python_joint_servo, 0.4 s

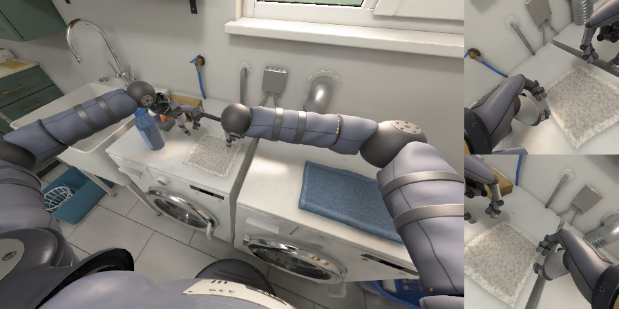R joints 86 6 -91 95 -133 84 -83, 535 108 111, 3 14 -99, 100 -4 3, 24, tips 15 27 124, 24 67 125, 6 66 125, -10 41 66, -21 39 59. L joints 68 65 -67 103 77 -56 21, 567 272 110, -3 -14 -99, -94 34 -2, 24, tips 15 -27 124, 24 -67 125, 6 -66 125, -10 -40 66, -22 -39 59. Torso joints 677. Base. Head 12 50. Camera 126 16 534, 63 13 -77, 21 -98 0
right.servo_j([1.507, 0.105, -1.589, 1.662, -2.317, 1.458, -1.452])
right.gripper.move(0.024)
right.move_thumb(0.015, 0.027, 0.124)
right.move_index(0.024, 0.067, 0.125)
right.move_middle(0.006, 0.066, 0.125)
right.move_ring(-0.010, 0.041, 0.066)
right.move_little(-0.021, 0.039, 0.059)
left.servo_j([1.180, 1.130, -1.163, 1.804, 1.339, -0.983, 0.358])
left.gripper.move(0.024)
left.move_thumb(0.015, -0.027, 0.124)
left.move_index(0.024, -0.067, 0.125)
left.move_middle(0.006, -0.066, 0.125)
left.move_ring(-0.010, -0.040, 0.066)
left.move_little(-0.022, -0.039, 0.059)
torso.move(0.677)
base.move(0.000, 0.000, 0.000)
head.move(0.209, 0.873)

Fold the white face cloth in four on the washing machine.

right.servo_j([1.461, 0.106, -1.632, 1.645, -2.368, 1.415, -1.432])
right.gripper.move(0.046)
right.move_thumb(0.015, 0.016, 0.124)
right.move_index(0.024, 0.078, 0.125)
right.move_middle(0.006, 0.077, 0.125)
left.servo_j([1.125, 1.110, -1.182, 1.783, 1.294, -0.923, 0.362])
left.gripper.move(0.046)
left.move_thumb(0.015, -0.017, 0.124)
left.move_index(0.024, -0.076, 0.125)
left.move_middle(0.006, -0.077, 0.125)
left.move_little(-0.021, -0.039, 0.059)
